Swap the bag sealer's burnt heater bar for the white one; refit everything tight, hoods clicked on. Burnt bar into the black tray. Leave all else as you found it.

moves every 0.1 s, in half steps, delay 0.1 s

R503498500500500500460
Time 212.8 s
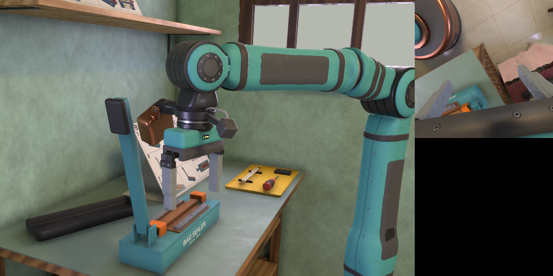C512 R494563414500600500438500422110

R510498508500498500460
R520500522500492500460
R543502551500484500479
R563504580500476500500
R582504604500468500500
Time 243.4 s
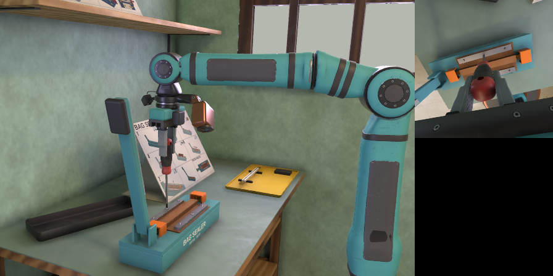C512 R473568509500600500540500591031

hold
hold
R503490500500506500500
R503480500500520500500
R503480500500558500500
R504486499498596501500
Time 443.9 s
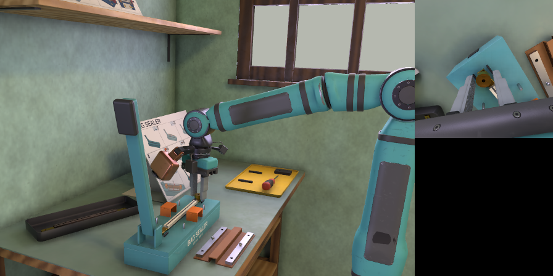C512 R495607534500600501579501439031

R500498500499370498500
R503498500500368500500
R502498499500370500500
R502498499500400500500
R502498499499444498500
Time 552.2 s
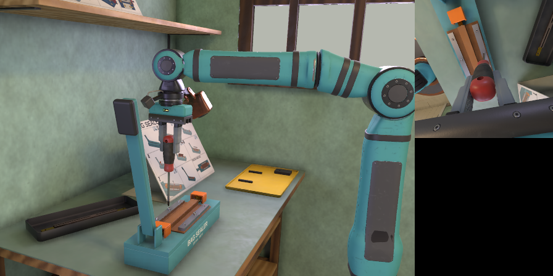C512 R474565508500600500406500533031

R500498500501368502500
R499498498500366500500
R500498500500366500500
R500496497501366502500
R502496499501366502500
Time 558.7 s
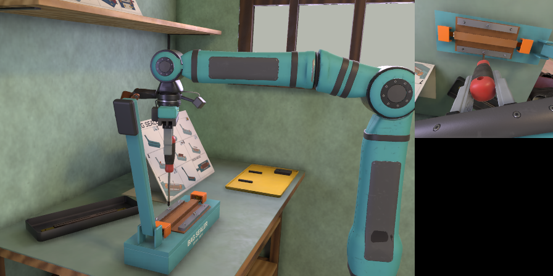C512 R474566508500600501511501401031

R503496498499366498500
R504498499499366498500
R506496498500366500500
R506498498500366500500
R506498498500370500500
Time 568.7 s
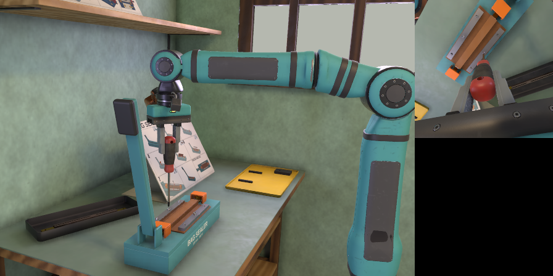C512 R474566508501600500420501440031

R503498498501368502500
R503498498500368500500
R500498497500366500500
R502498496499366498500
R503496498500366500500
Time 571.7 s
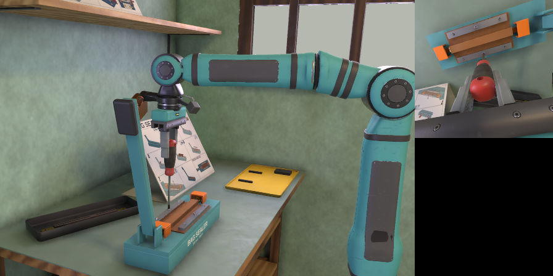C512 R474568508500600500450500413031

R503502500500638500500
R504502502500636500500
R504502499500636500500
R504502499500636500500
R504502499500638500500
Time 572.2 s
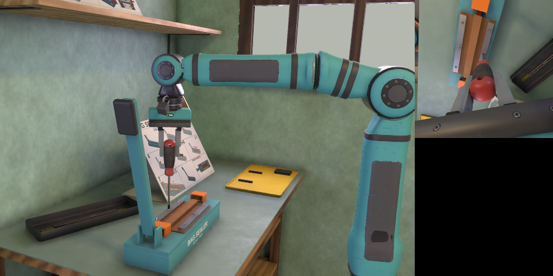C512 R474568509500600500401500488031

R504502499500638500500
R504502499500636500500
R503502498500636500500
R503502498500636500500
R503502498500630500500
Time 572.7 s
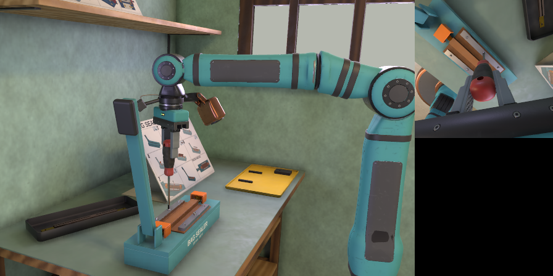C512 R475568508500600500448500586031

R503492498500588500500
R503482500500532500500
R503480500500464500500
R504484502500412500500
R501492502500382500500
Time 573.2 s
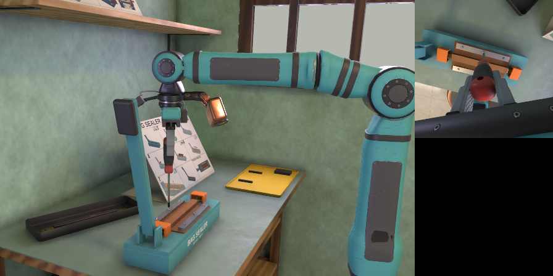C512 R475566508500600500480500598031

R501496502500374500500
R501498502501374502500
R501498502501372502500
R501498502501372502500
R500498500500372500500
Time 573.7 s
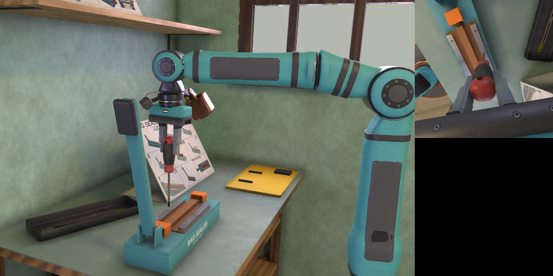C512 R475566509500600500408500539031

R500498500500372500500
R500496500500370500500
R500496500501370502500
R500498497501372502500
R500498497500372500500
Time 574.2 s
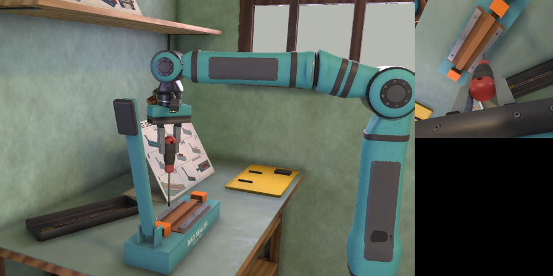C512 R474566509500600500417501444031

R500498497500372500500
R500498497500372500500
R503498498500376500500
R503508498500410500500
R503518500498458501500
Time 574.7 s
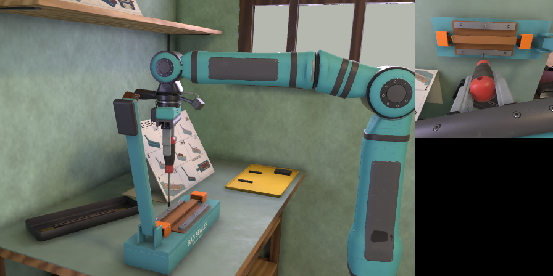C512 R474566508500600501498501400031

R503518500498528501500
R502508503498582501500
R502504503500618500500
R501504502500630500500
R503504500500634500500
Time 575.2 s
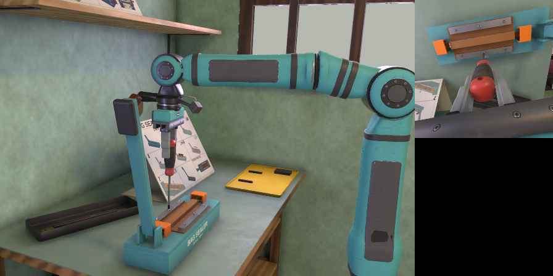C512 R474568508500600500462500407031

R504504499500634500500
R506504501500634500500
R504504499500634500500
R504504499500636500500
R504504499500636500500
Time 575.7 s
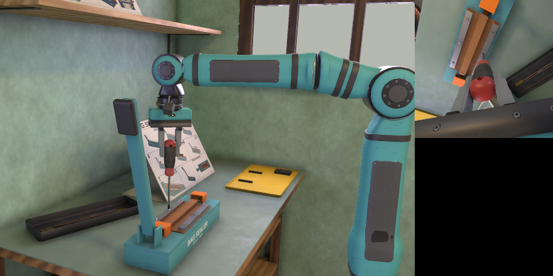C512 R474568509500600500402500482031

R504504499500636500500
R504504499500634500500
R503504498500634500500
R503504498500636500500
R503504498500624500500
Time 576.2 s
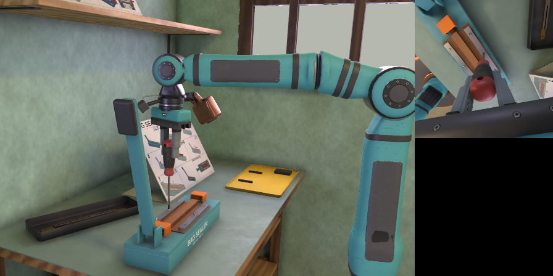C512 R475568508500600501432500573031

R503504500498584501500
R503504500
hold
hold
R502500499500496500500
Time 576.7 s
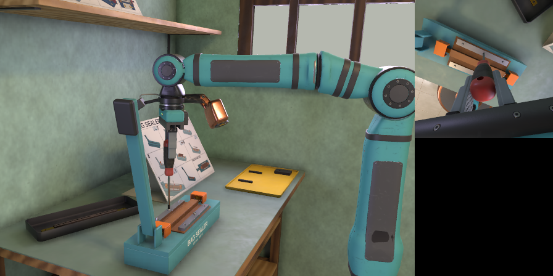C512 R475568508500600500471500596031

R502496499500486500500
R503490500500482500500
R504484499501480502500
R507478500501464502500
R509476499500438500500
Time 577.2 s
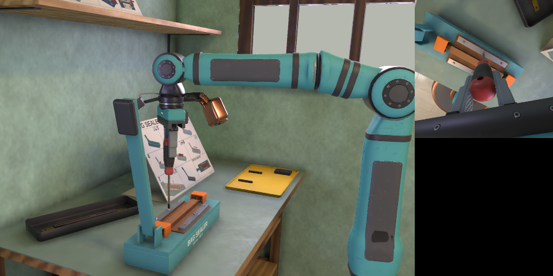C512 R475567508500600500460500592031

R512478499500408500500
R513484498500388500500
R516488499500376500500
R516488499502372499500
R515488497503370500500
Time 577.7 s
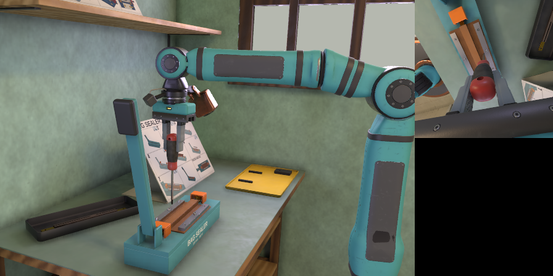C512 R477564508500600500408500539031

R515488497501370502500
R517490496500370500500
R517492496500370500500
R517494496500370500500
R518494495500370500500
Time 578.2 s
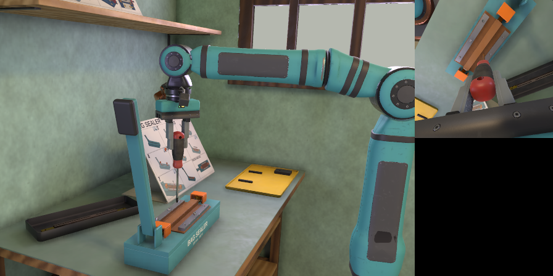C512 R480562507501600501412501452031

R518496495500370500500
R520496493500370500500
R520498493498370501500
R520498493498370501500
R520498493499370498500
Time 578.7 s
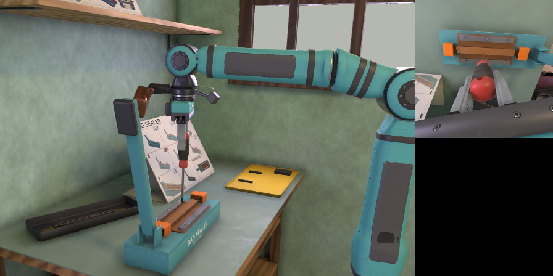C512 R484562506500600501502501400031

R521496495500370500500
R521496495500370500500
R523498494500370500500
R521500495499370498500
R521504495500370497500
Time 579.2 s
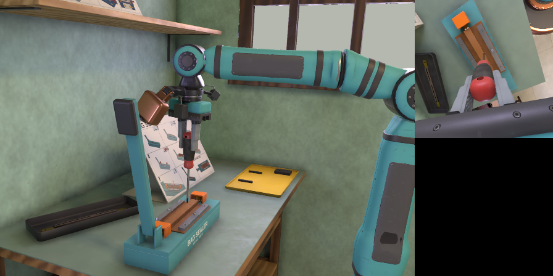C512 R488562505499600501585501448031

R520504498500370497500
R522506497502370499500
R520504498500370500500
R520504498499372498500
R519504499500374497500
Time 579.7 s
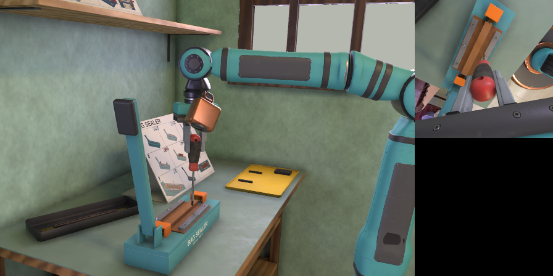C512 R492564504499600501590501544031

R519504499502382499500
R514504500502406499500
R512502499500434500500
R506500498500464500500
hold
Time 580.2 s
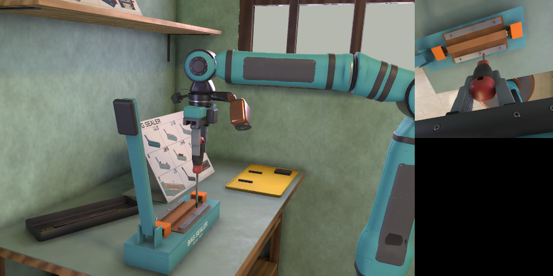C512 R495565504500600500540500592031

hold
hold
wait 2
R496498488
R492500479
R492504479
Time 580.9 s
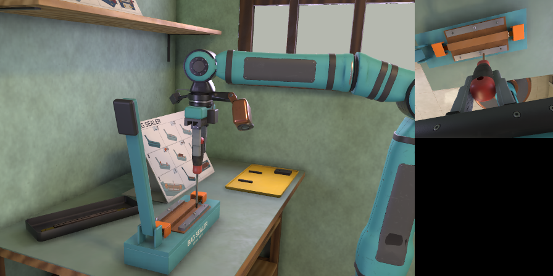C512 R494565503500600500533500594031

R496506488
R500512497
R502514499500506500500
R502512499500544500500
R500506497500586500500
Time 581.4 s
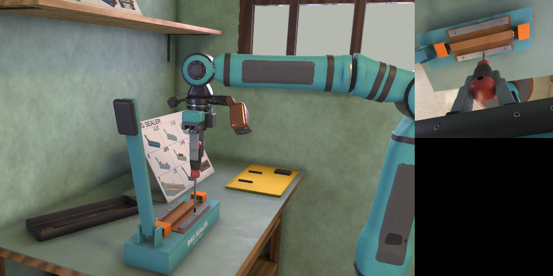C512 R493567501500600500535500594031

R500504497500620500500
R500504497500630500500
R502504499500632500500
R500506500500632500500
R500506500500632500500
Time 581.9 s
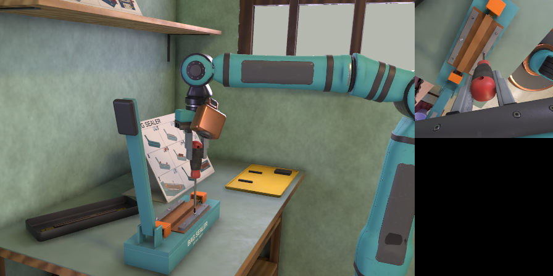C512 R493567500500600500595500531031

R500506500500632500500
R502506499501632502500
R502506499501632502500
R500506500500632500500
R501504502500630500500
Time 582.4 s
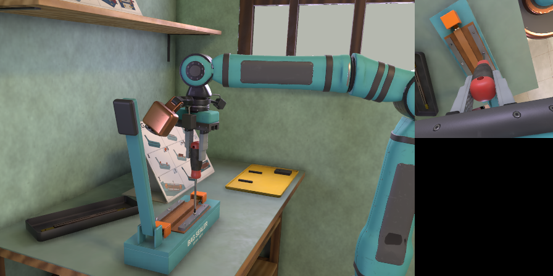C512 R493568500500600500577500436031

R501504502500632500500
R503504500501634502500
R503504500501638502500
R501504502500638500500
R501504502500638500500
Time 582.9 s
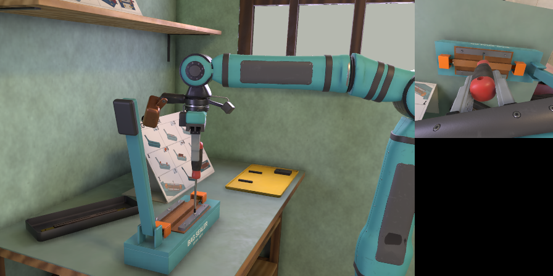C512 R493568501500600500486500401031

R501504502500638500500
R503504500501638502500
R504504499501636502500
R504504499500634500500
R503504500500632500500
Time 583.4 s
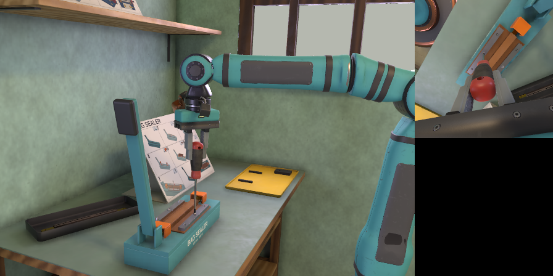C512 R493568501500600500407500462031

R503504500500632500500
R503504500500632500500
R504504499500632500500
R503504498500632500500
R503504498500632500500
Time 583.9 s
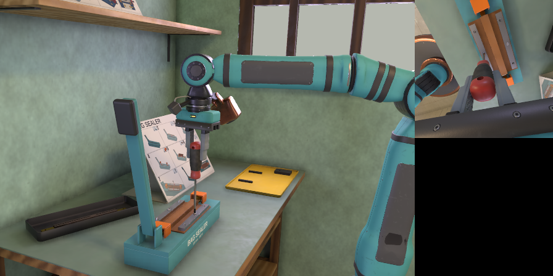C512 R493568501500600500418500558031

R503504498500632500500
R502502499500626500500
R502492499500584500500
R502482499500530500500
R503480500500460500500
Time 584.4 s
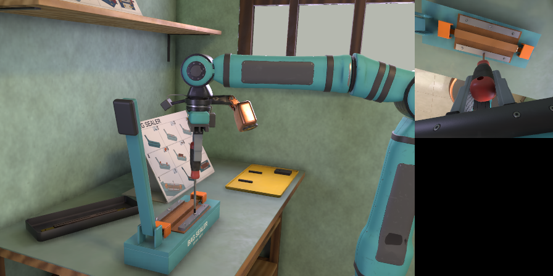C512 R493568501500600500488500599031

R503484500500410500500
R501494502500378500500
R500498503500368500500
R501498502501366502500
R500496500501368502500
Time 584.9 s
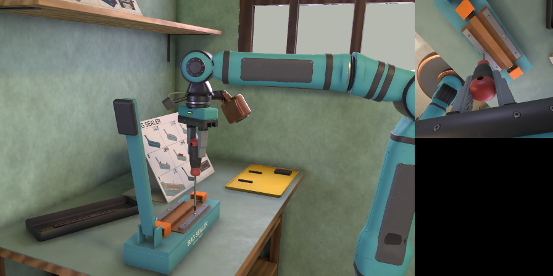C512 R493566501501600500433501574031

R500496500501368502500
R499498498501368502500
R500498500501366502500
R500498497500366500500
R502496499500366500500
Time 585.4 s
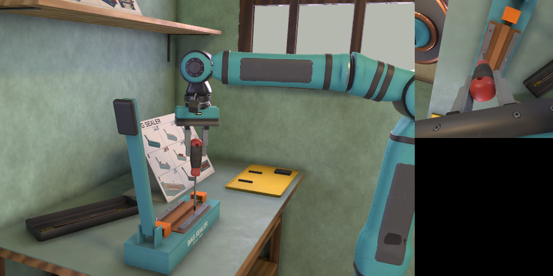C512 R493566501500600500402500482031

R500498497500366500500
R500498497500366500500
R500498497500366500500
R502498496498368501500
R503496498498368501500
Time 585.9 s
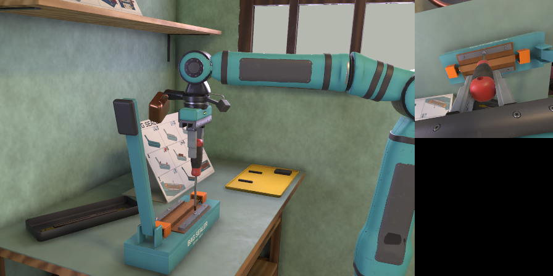C512 R492566501501600501474501403031

R503496498498368501500
R503498498500366500500
R503498498500366500500
R506498498499366498500
R506496498499366498500
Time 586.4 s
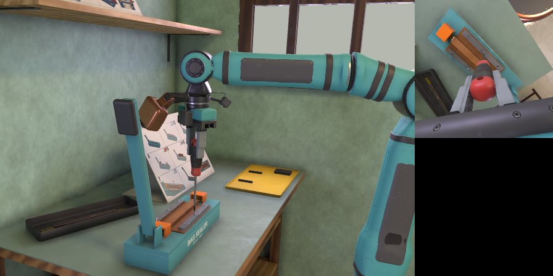C512 R492566500500600501569501428031

R504498499499368498500
R504498499500370500500
R503498500500404500500
R503498500500448500500
hold
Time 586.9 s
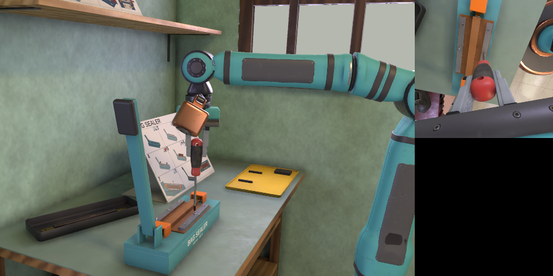C512 R493566500499600500599500510031

hold
hold
R503506498
R503516498502506499500
R502516499500546500500
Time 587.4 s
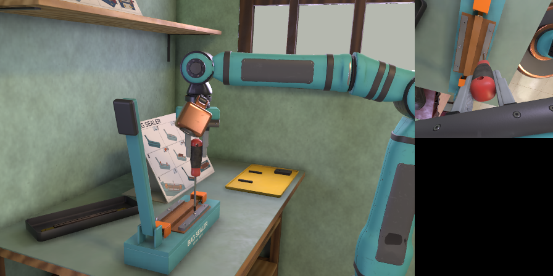C512 R493567500500600500599500513031

R500508500500590500500
R500502500500624500500
R500502500500634500500
R501502502501636502500
R501502502501636502500
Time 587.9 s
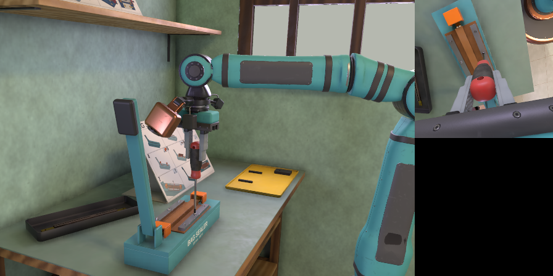C512 R493568500500600500582500443031

R501502502501636502500
R501502502500636500500
R501502502500636500500
R503502500501636502500
R503502500503638500500
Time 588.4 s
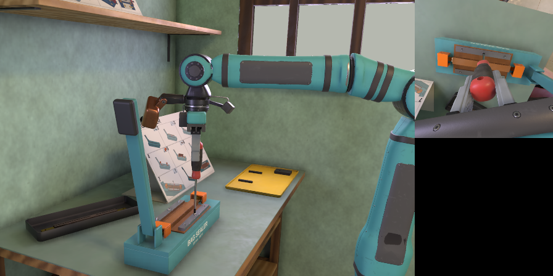C512 R492568501500600500503500400031

R503502500501638502500
R504502502500638500500
R504502502500636500500
R503502500500636500500
R503502500500636500500
